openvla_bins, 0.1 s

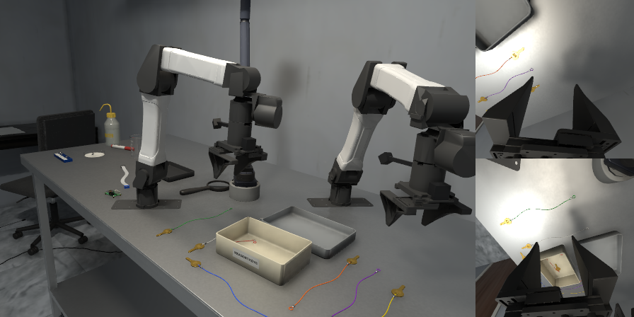R -31 38 858, -8 96 28, 81 -10 58, 60. L 360 132 697, -1 96 26, 100 0 4, 75. Camera 407, 3 -96 -27

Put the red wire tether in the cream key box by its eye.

done
